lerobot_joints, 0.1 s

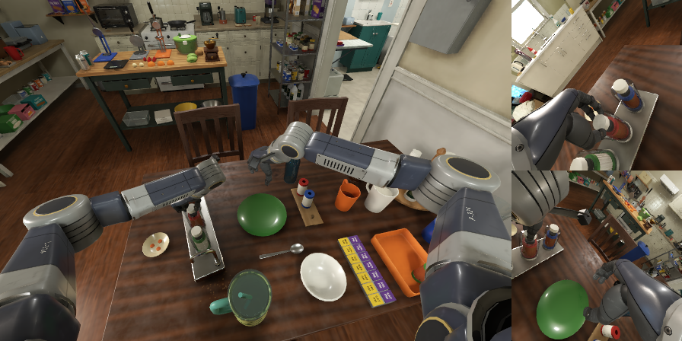R joints 31 83 -90 86 66 -56 28, 573 -52 289, 0 0 -100, 85 53 0, 57, tips 15 11 124, 24 83 126, 6 83 125, -10 40 66, -22 39 60. L joints 24 70 -96 75 43 -104 129, 537 200 180, 0 1 -100, -25 -97 0, 22, tips 14 -27 124, 26 -65 125, 4 -64 125, -11 -43 56, -22 -42 51. Torso joints 665. Base. Camera 116 -6 778, 70 -5 -71, -7 -100 0
{"right_j1.pos": 31.2, "right_j2.pos": 82.9, "right_j3.pos": -90.0, "right_j4.pos": 86.1, "right_j5.pos": 66.3, "right_j6.pos": -56.0, "right_j7.pos": 28.3, "right_grip.pos": 59, "right_thumb_x.pos": 15.2, "right_thumb_y.pos": 11.1, "right_thumb_z.pos": 124.4, "right_index_x.pos": 24.0, "right_index_y.pos": 82.6, "right_index_z.pos": 125.6, "right_middle_x.pos": 6.5, "right_middle_y.pos": 82.6, "right_middle_z.pos": 125.4, "right_ring_x.pos": -9.8, "right_ring_y.pos": 40.5, "right_ring_z.pos": 66.0, "right_little_x.pos": -21.6, "right_little_y.pos": 38.9, "right_little_z.pos": 59.9, "left_j1.pos": 24.0, "left_j2.pos": 70.1, "left_j3.pos": -95.6, "left_j4.pos": 75.1, "left_j5.pos": 43.1, "left_j6.pos": -103.8, "left_j7.pos": 128.5, "left_grip.pos": 23, "left_thumb_x.pos": 13.8, "left_thumb_y.pos": -26.9, "left_thumb_z.pos": 124.0, "left_index_x.pos": 26.3, "left_index_y.pos": -64.7, "left_index_z.pos": 125.4, "left_middle_x.pos": 3.7, "left_middle_y.pos": -64.0, "left_middle_z.pos": 125.4, "left_ring_x.pos": -10.5, "left_ring_y.pos": -43.2, "left_ring_z.pos": 55.7, "left_little_x.pos": -21.9, "left_little_y.pos": -41.6, "left_little_z.pos": 50.7, "t1.pos": 665.1, "forward.pos": 0.0, "left.pos": 0.0, "turn_left.pos": 0.0}

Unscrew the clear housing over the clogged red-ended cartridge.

{"right_j1.pos": 31.2, "right_j2.pos": 82.9, "right_j3.pos": -90.0, "right_j4.pos": 86.1, "right_j5.pos": 66.2, "right_j6.pos": -56.0, "right_j7.pos": 28.3, "right_grip.pos": 59, "right_thumb_x.pos": 15.3, "right_thumb_y.pos": 11.2, "right_thumb_z.pos": 124.5, "right_index_x.pos": 23.7, "right_index_y.pos": 83.6, "right_index_z.pos": 125.5, "right_middle_x.pos": 6.5, "right_middle_y.pos": 82.7, "right_middle_z.pos": 125.4, "right_ring_x.pos": -9.8, "right_ring_y.pos": 40.1, "right_ring_z.pos": 65.6, "right_little_x.pos": -21.5, "right_little_y.pos": 38.9, "right_little_z.pos": 60.0, "left_j1.pos": 24.1, "left_j2.pos": 70.1, "left_j3.pos": -95.5, "left_j4.pos": 75.1, "left_j5.pos": 43.3, "left_j6.pos": -103.7, "left_j7.pos": 128.3, "left_grip.pos": 8, "left_thumb_x.pos": 16.8, "left_thumb_y.pos": -47.9, "left_thumb_z.pos": 117.0, "left_index_x.pos": 22.3, "left_index_y.pos": -52.7, "left_index_z.pos": 121.4, "left_middle_x.pos": 4.7, "left_middle_y.pos": -54.0, "left_middle_z.pos": 121.4, "left_ring_x.pos": -10.7, "left_ring_y.pos": -43.6, "left_ring_z.pos": 55.4, "left_little_x.pos": -21.5, "left_little_y.pos": -41.5, "left_little_z.pos": 50.7, "t1.pos": 665.1, "forward.pos": 0.1, "left.pos": -0.1, "turn_left.pos": 0.0}
